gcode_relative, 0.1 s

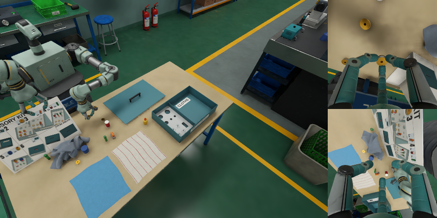R 438 -260 381, 0 0 -100, -50 87 0, 50, tips 0 -33 147, 29 17 147, -29 17 147. L 418 -39 70, 0 -4 -100, 77 -64 2, 20, tips 0 16 146, 17 -10 146, -15 -9 146. Base. Camera 1249 -343 1062, -34 54 -77, 81 59 5

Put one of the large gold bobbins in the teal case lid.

T1 G91 G1 X0.0 Y0.0 Z0.0 A0.0 B0.0 C0.0 S50.1
T2 G91 G1 X8.4 Y16.6 Z3.4 A0.0 B0.0 C0.0 S5.2
